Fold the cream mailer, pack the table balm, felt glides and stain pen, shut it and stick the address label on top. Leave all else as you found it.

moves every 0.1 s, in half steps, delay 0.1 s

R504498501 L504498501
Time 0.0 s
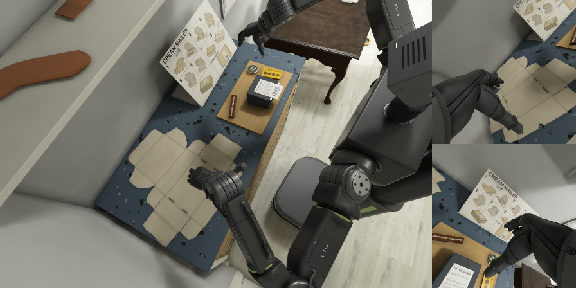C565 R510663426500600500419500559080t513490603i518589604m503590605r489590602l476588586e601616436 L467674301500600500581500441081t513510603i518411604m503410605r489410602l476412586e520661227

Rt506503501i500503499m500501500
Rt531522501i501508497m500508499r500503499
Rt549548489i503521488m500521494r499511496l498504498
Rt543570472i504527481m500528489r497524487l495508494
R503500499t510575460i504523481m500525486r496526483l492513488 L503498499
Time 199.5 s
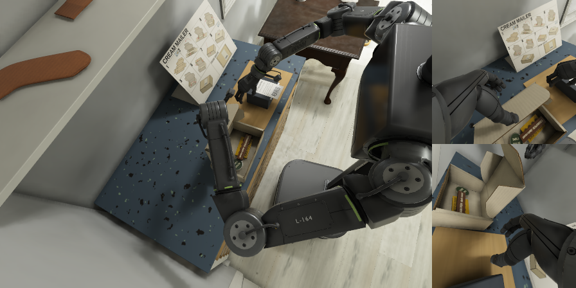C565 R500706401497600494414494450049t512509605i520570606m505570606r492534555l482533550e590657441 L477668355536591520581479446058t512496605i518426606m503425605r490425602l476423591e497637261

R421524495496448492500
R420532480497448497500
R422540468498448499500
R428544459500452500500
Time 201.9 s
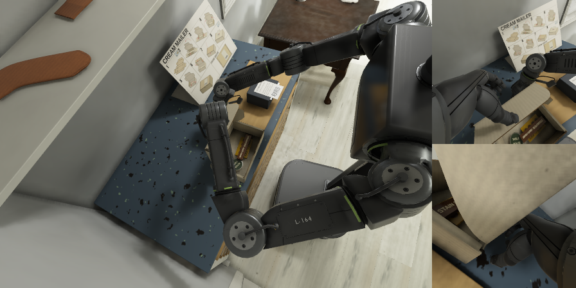C565 R473729374505600494457497410049t512508605i520571606m505570606r492534555l482533550e549663406 L477668355537591520581479446058t512496605i518426606m503425605r490425602l476423591e497637261

R503498499 L502498501
hold
R503498499
hold
L503504503
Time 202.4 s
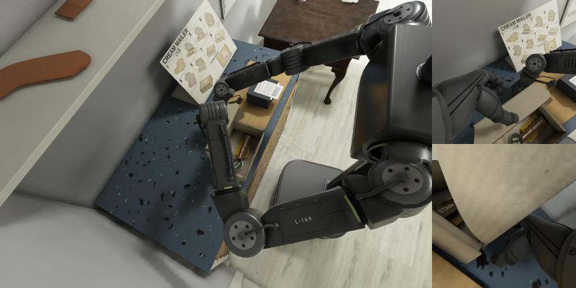C565 R473729374505600494457497410049t512508605i520571606m505570606r492534555l482533550e549663406 L477668355537591520581479446058t512496605i518426606m503425605r490425602l476423591e497637261

L506512508
L508524518
L512538526
L520544526502500505500
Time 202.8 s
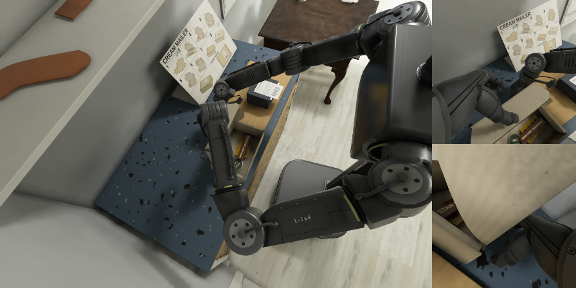C565 R473729374505600494457497410049t512508605i520571606m505570606r492534555l482533550e549663406 L477671357537591520581479446058t512496605i518426606m503425605r490425602l476423591e497639262

L529544519505500510500
L544540503508500518500
L558534487511500523500
L566532475513500528500t500498500i500501500m500501500
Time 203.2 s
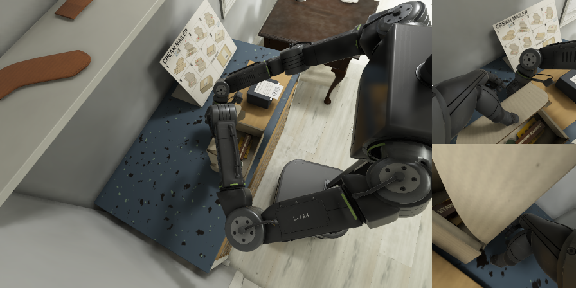C565 R473729374505600494457497410049t512508605i520571606m505570606r492534555l482533550e549663406 L482678359530593523583487445058t512496605i518426606m503425605r490425602l476423591e499643261

L573534469514500531500t501491500i500504500m500503500
R505498498 L570542470515500529500t501486500i500507500m500504500r500501500l501501500
R510498497 L565548472516500527500t501481498i500511499m500506499
R515498495 L556554475513500524500t500505500i500499500m500501500r500503500l500503500e540540459
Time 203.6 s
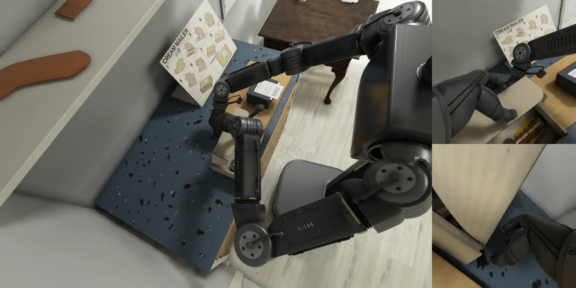C565 R474729374505600494457497410049t512508605i520571606m505570606r492534555l482533550e549663406 L492684355515594530584504445041t513484605i518432605m503428605r490426602l477425591e505650253

R522498491 L546558478510500520500t499510500
R523500489 L535562485507500515500t499513500i500494501m500500501r500504500l500503500
R520500490 L523568489504500512500t499508499i499492501m500501500
R515502495 L512568496503500510500t499500500m500502500r500503500l500502500
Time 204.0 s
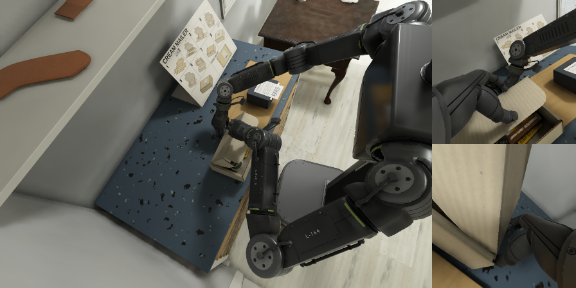C565 R477728372505600494457497410049t512508605i520571606m505570606r492534555l482533550e552664408 L498691351505593536582517446050t513494604i518434605m503430605r490429602l477428591e511655247

L507560498503500510500t499497500i499495500
L508548496503500510500t500498500m500501500l500501500
L508542496505500510500t500493500i500504500m500501500r500504500l500505500
L505538498505500510500t500492500i500504500m500501500r500504500l500504500
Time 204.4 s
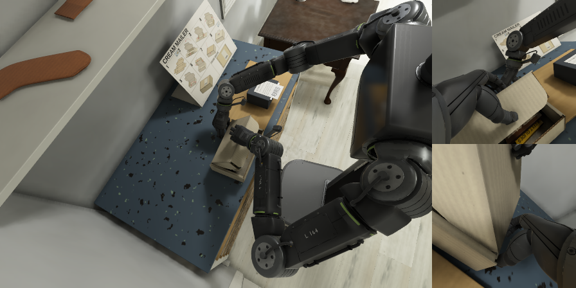C565 R478729372505600494457497410049t512508605i519571606m505570606r492534555l482533550e553665409 L499699351501593537581521446050t513493604i517430605m503431605r490432602l477430591e515660246

L503536499505500510500t500491500i500505500m500502500r500505500l500504500
L500532500t500492500i500504500m500503500r500501500l500503500
L500528500502500507500m500503500r500501500
L500520500
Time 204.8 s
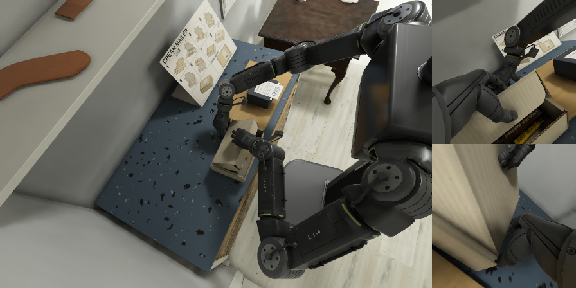C565 R478729372505600494457497410049t512508605i519570606m505570606r492534555l482533550e553665409 L499704351496592539580526446045t513491605i517434605m503433605r490434602l477435591e518663246

Ri502500499 Li500501500
hold
L499504502500498500500i500499500m500501500
Lt500495500
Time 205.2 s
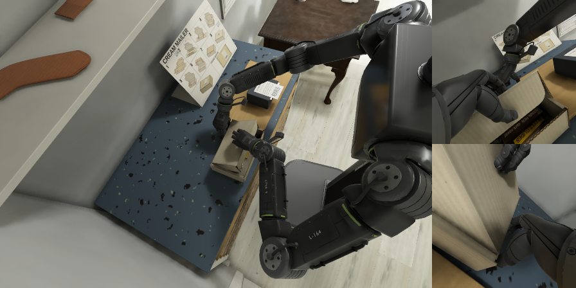C565 R478729372505600494457497410049t512508605i520570605m505570606r492534555l482533550e553665409 L499705351495592540580527446045t513491605i517434605m504433605r490434602l477436591e519664246

Lt500496500i500498500
Lt500497500
L503506499501500503500t500498500m499500500
Ri502501501 L507514498505498510500
L514524497510496520500t500495500i500501500e532528493
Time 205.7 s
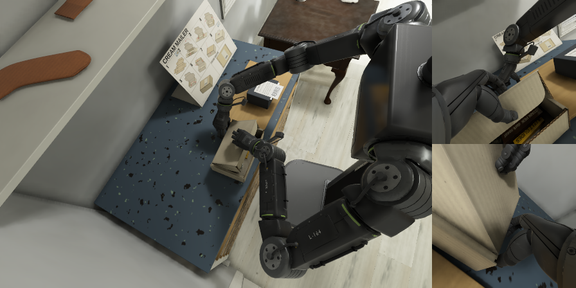C565 R478729372505600494457497410049t512508605i520570605m505570606r492534555l482533550e553665409 L499706351494591540580528447047t513492605i517433605m503433605r490434602l477436591e519665246

R503498499 L522534493514496531500t500490499i500503500m500501500e551540489
Ri502501500 L527536490516496533500t500495500i500502500
L529534489514498531500t500501500i500499500m500501500
L529528489511500523500m500500499r500501500l500499500
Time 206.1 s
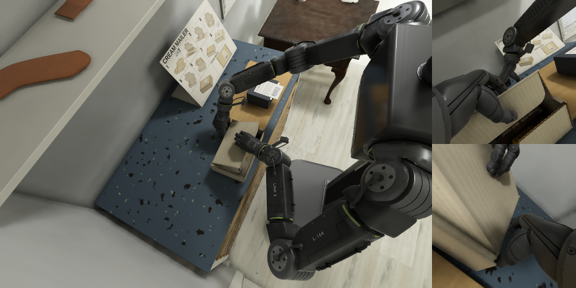C565 R478729372505600494457497410049t512508605i521570606m505570606r492534555l482533550e553665409 L501710350481587546575543451046t513491604i517433605m503432605r490433602l477436591e527670244

L529520489t500502500i500498500m500499500r500499500l500498500
L527514489502500505500t500499500i500499500m501500500r500501500l500499500
Ri500501500 L526508488t500499500i500498500m500500501r500500499l500499500
R499492502i499500500 L523508489t500504500i500491500m500493500r500494500l500492500
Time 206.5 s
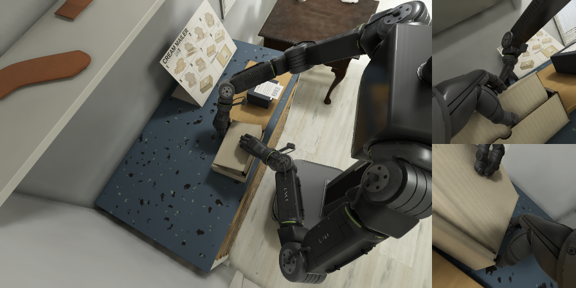C565 R478729372505600494457497410050t512508605i521571605m505570606r492534555l482533550e553665409 L505713349474583549572550452054t513496604i518431605m503429605r490431602l477434591e532673242

R494480504 L523512489t500505500i500490500m500492500r500490500l500489500
R489458513 L523516489t500506500i500493500m500493499r500490500
R486432522i499499500 L523522489499500497500t500512499i500497499m501494499r500491499l501495499
R492412535499498502500e497464544 L522530491t500516499i500498500m501495500r500493499l500495498
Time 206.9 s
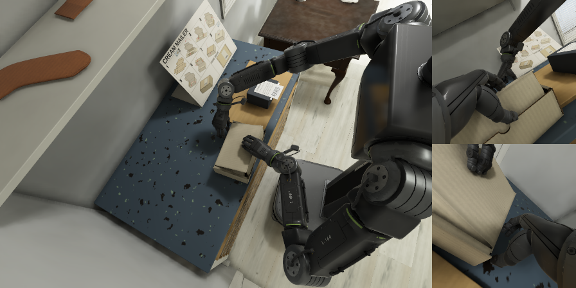C565 R477725372505600494457497410050t512508605i520571605m505570606r492534555l482533550e552664411 L509714347474583549572550452058t513491605i518421605m503420605r489420602l477423591e535673240

R504396548501496503500 L520538492t500521498i500498500l500495498
R522404552505488504500 L520548492t500525497r500499500
R539424550511478504500 L517556493t500532495i500499500r500502501l500497499
R552450544517468506500 L514562497t500537493i500501500m499502500r500503501e518518509
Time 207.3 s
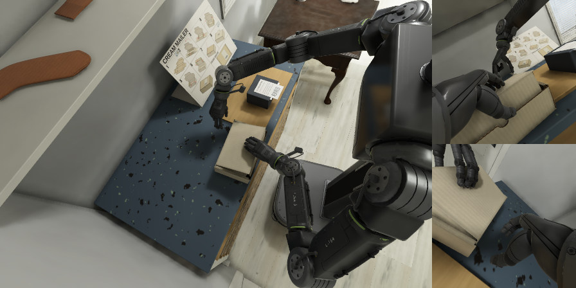C565 R478710379503600496460497408049t512508605i520570605m505570606r492534555l482533550e555658420 L512715345475584549572550452054t513483605i518418605m504415605r489415601l477419589e537673239

R497502503500500500500 L497502503500500500500t500542492i500502500m499507500r500507501l500501500
R477520492 L489498507t499542494i500506500m499511500r500510501l500504502
Lt496532493m500508500r499510500
L494490504502500501500t498490502m500503500r500504500
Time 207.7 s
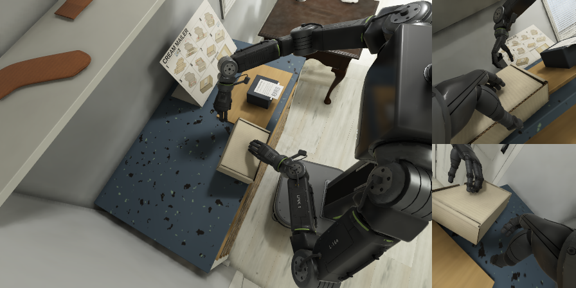C565 R479709381502600498463499407049t512508605i520570605m505570606r492534555l482533550e555658420 L513717345476584548572549451081t514518600i518422605m503423605r490423602l477422591e536674239

Lt499479505
Lt500480504r500498500
hold
R510492508502496501500
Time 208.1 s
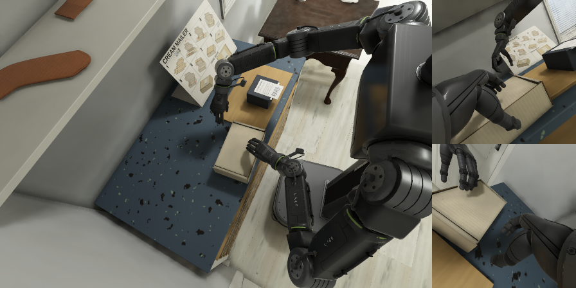C565 R478709380502600497461498408049t512508605i520570605m505570606r492534555l482533550e555658420 L513716345476584549572549452063t512500604i518424605m503424605r490425602l477422591e537673239

R522480521506488502500
R542470530511478506500 Lt500499500
R560470534518468509500e532478548
R571476532522460510500e534466555
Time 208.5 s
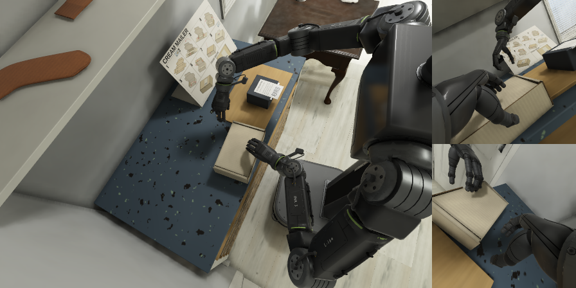C565 R481706383501600500467501405049t512508605i520570605m505570606r492534555l482533550e559657425 L512716345476584549572549452061t512497604i518424605m503424605r489424602l477422591e537673239

R575480529524454511500e531458556
R575482529524452511500e530450558
R575484527524452511500e532450554
R575484527526454511500e530446551
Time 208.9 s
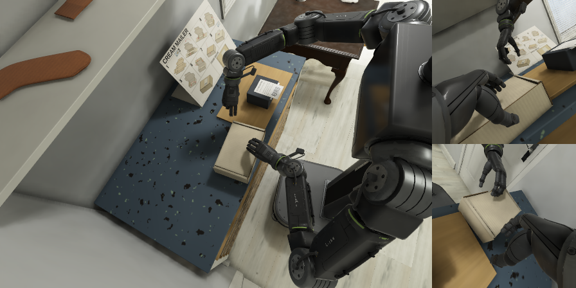C565 R492703388493599512490512401049t512508605i520570605m505570606r492534555l482533550e564650434 L513716345476584549572549452061t513497604i518424605m503424605r489424602l477422591e537673239

R577484528526454511500e534452546
R577484528526454509500e536456543
R577484528524452509500e538454541
R576484530524452509500e536456536
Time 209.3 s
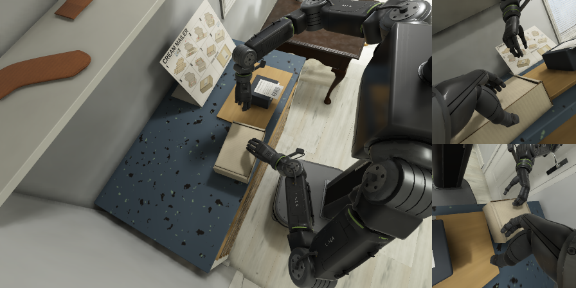C565 R502701392483596522510524403049t512508605i520570605m505570606r492534555l482533550e568644440 L513716345476584549572549452061t513497604i518424605m503424605r489424602l477422591e537673239

R576486530526452511500e541460534
R576486530526452511500e542458532
R576488530524452511500e542456530
R576494530524452509500e544462526
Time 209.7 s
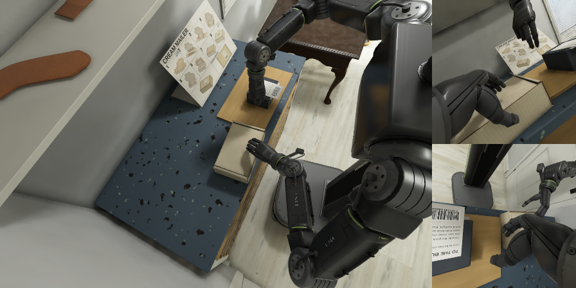C565 R514698398469590529534539414049t512508605i520570605m505570606r492534555l482533550e577636447 L513716345476584549572549452061t513497604i518424605m503424605r489424602l477422591e537673239

R578502530523452506500
R578512530523452502500
R580522531522452499500
R580528533522450499500
